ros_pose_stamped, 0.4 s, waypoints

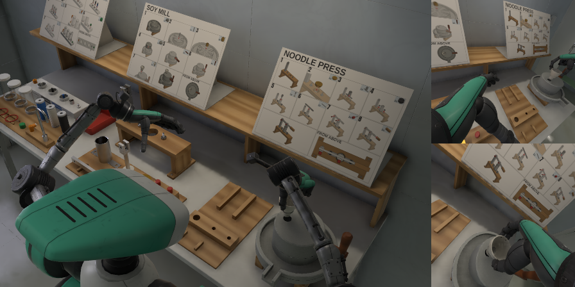R 561 -135 246, 0 1 -100, 100 0 0, 52, tips 15 11 124, 24 79 125, 6 78 125, -10 42 56, -22 42 51. L 483 286 294, -12 -70 -71, -99 17 1, 96, tips 15 29 113, 21 -122 113, 4 -123 114, -12 -123 111, -29 -119 90. Base. Camera -216 -482 1120, 61 48 -63, 63 -78 0
right_pose: {position: {x: 0.5614, y: -0.1346, z: 0.2462}, orientation: {x: -0.706, y: -0.709, z: -0.004, w: 0.004}}
right_gripper: {position: 0.0520}
right_thumb: {thumb_x: 0.0154, thumb_y: 0.0115, thumb_z: 0.1244}
right_index: {index_x: 0.0243, index_y: 0.0786, index_z: 0.1252}
right_middle: {middle_x: 0.0059, middle_y: 0.0784, middle_z: 0.1253}
right_ring: {ring_x: -0.0104, ring_y: 0.0423, ring_z: 0.0562}
right_little: {little_x: -0.0218, little_y: 0.0422, little_z: 0.0512}
left_pose: {position: {x: 0.4831, y: 0.2863, z: 0.2943}, orientation: {x: 0.597, y: -0.705, z: 0.244, w: 0.293}}
left_gripper: {position: 0.0960}
left_thumb: {thumb_x: 0.0149, thumb_y: 0.0293, thumb_z: 0.1128}
left_index: {index_x: 0.0210, index_y: -0.1224, index_z: 0.1133}
left_middle: {middle_x: 0.0040, middle_y: -0.1228, middle_z: 0.1144}
left_ring: {ring_x: -0.0121, ring_y: -0.1233, ring_z: 0.1114}
left_little: {little_x: -0.0288, little_y: -0.1192, little_z: 0.0902}
base: {forward: 0.0000, left: 0.0000, turn_left: 0.000}

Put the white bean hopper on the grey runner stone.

right_pose: {position: {x: 0.5632, y: -0.1381, z: 0.2408}, orientation: {x: -0.706, y: -0.708, z: -0.001, w: 0.003}}
right_gripper: {position: 0.0377}
right_thumb: {thumb_x: 0.0163, thumb_y: 0.0249, thumb_z: 0.1234}
right_index: {index_x: 0.0236, index_y: 0.0716, index_z: 0.1243}
right_middle: {middle_x: 0.0059, middle_y: 0.0723, middle_z: 0.1240}
right_ring: {ring_x: -0.0106, ring_y: 0.0426, ring_z: 0.0560}
right_little: {little_x: -0.0210, little_y: 0.0414, little_z: 0.0509}
left_pose: {position: {x: 0.4828, y: 0.2865, z: 0.2934}, orientation: {x: 0.597, y: -0.705, z: 0.244, w: 0.294}}
left_thumb: {thumb_x: 0.0140, thumb_y: 0.0292, thumb_z: 0.1130}
left_index: {index_x: 0.0212, index_y: -0.1225, index_z: 0.1132}
left_middle: {middle_x: 0.0030, middle_y: -0.1234, middle_z: 0.1141}
left_ring: {ring_x: -0.0121, ring_y: -0.1228, ring_z: 0.1117}
left_little: {little_x: -0.0286, little_y: -0.1194, little_z: 0.0900}
base: {forward: 0.0003, left: 0.0001, turn_left: -0.001}
